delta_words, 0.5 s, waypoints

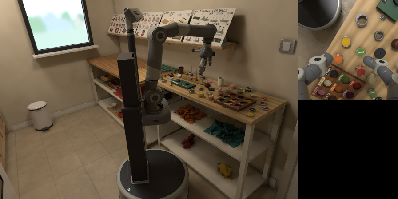R 367 454 1437, -11 99 8, 44 -2 90, 59, tips 0 -42 176, 30 125 157, 0 40 178, -30 125 157. Base. Camera 675, -3 42 91, 100 8 0

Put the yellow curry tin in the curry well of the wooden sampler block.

R down 143 away 1 tipaway 1 open 1t500500500i500500500m500500500r500500500 B500500500
